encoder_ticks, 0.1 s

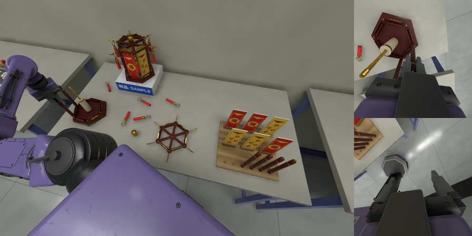R joints 133 100 77 125 -6 -161 101, 329 -423 352, 0 1 -100, 0 -100 -1, 94. L joints 113 130 77 79 -69 -112 -112, 115 760 151, 0 1 -100, -99 14 0, 15. Torso joints 807. Base. Head 37 57. Camera 104 37 709, 43 33 -84, 61 -80 0
3560,3186,2920,3472,1976,212,3194,94,3333,3527,2927,2943,1263,776,777,15,807,0,0,2048,2472,2700

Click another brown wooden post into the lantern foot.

3558,3182,2924,3472,1981,210,3199,94,3327,3527,2932,2944,1272,770,780,0,806,0,0,2048,2472,2700
